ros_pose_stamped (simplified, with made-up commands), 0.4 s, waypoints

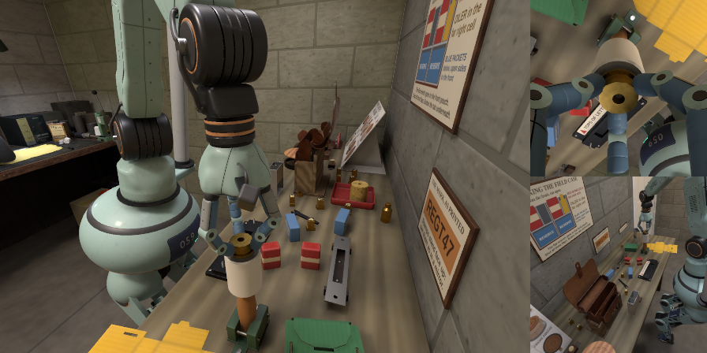R 341 -211 204, 0 0 -100, -99 -10 0, 27, tips 0 -21 146, 19 11 146, -19 10 147. Base. Camera 482 -467 430, -33 86 -40, 94 35 -3
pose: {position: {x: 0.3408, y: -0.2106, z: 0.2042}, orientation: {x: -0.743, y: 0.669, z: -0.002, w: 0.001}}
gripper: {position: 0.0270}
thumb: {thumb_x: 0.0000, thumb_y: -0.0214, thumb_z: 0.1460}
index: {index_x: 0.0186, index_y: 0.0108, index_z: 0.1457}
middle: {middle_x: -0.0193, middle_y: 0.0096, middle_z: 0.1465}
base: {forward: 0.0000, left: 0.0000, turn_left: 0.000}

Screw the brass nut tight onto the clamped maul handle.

pose: {position: {x: 0.3400, y: -0.2105, z: 0.2050}, orientation: {x: -0.559, y: 0.829, z: -0.002, w: 0.001}}
gripper: {position: 0.0132}
thumb: {thumb_x: 0.0000, thumb_y: -0.0072, thumb_z: 0.1394}
index: {index_x: 0.0004, index_y: 0.0033, index_z: 0.1368}
middle: {middle_x: -0.0004, middle_y: -0.0020, middle_z: 0.1364}
base: {forward: -0.0003, left: -0.0002, turn_left: 0.000}
